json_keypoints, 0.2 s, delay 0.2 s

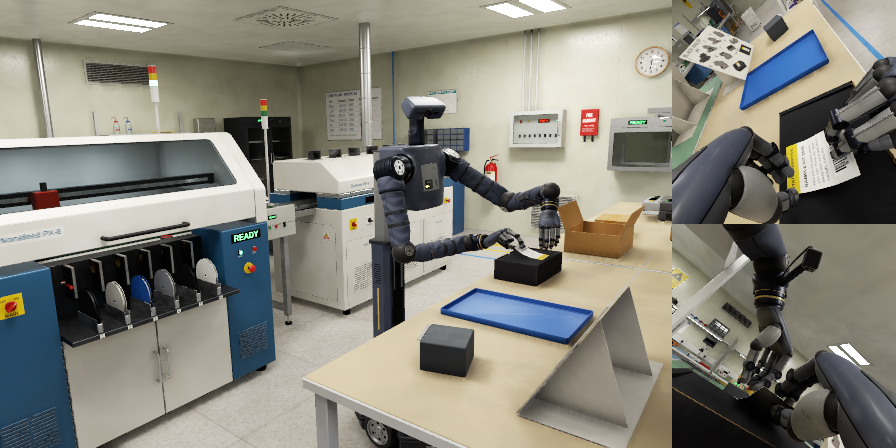R 509 30 956, 90 -4 -42, 42 -2 91, 0, tips 16 41 123, 24 53 125, 6 53 125, -10 43 56, -22 41 51. L 584 61 967, 0 0 -100, -34 94 0, 12, tips 15 -33 124, 21 -60 126, 4 -61 125, -12 -61 121, -28 -63 109. Base. Camera 1267 -1809 1428, -68 71 -19, 73 68 -3
{"right": {"points": [400.2, 35.1, 1007.3, 504.6, 30.0, 947.4, 513.1, 29.6, 965.5], "thumb": [15.7, 41.3, 123.3], "index": [24.0, 53.0, 124.9], "middle": [6.1, 53.1, 125.0], "ring": [-9.9, 42.8, 55.6], "little": [-21.7, 41.4, 51.1]}, "left": {"points": [584.7, 60.9, 1087.3, 578.8, 76.2, 967.4, 589.5, 46.4, 967.2], "thumb": [14.8, -33.4, 124.2], "index": [20.8, -59.9, 125.5], "middle": [4.0, -60.5, 125.2], "ring": [-12.3, -60.9, 121.4], "little": [-27.9, -63.1, 109.3]}, "base": [0.0, 0.0, 0.000]}

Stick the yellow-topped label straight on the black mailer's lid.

{"right": {"points": [395.0, 35.8, 996.7, 499.2, 30.7, 936.6, 507.8, 30.3, 954.9], "thumb": [15.7, 47.3, 121.3], "index": [22.5, 49.2, 123.4], "middle": [5.9, 50.8, 123.9], "ring": [-10.0, 43.1, 55.3], "little": [-21.1, 40.5, 51.9]}, "left": {"points": [585.9, 31.8, 1064.2, 580.2, 47.1, 944.2, 591.2, 17.0, 944.1], "thumb": [14.9, -33.1, 124.1], "index": [20.9, -59.3, 124.9], "middle": [4.1, -60.5, 124.9], "little": [-28.0, -63.0, 109.4]}}
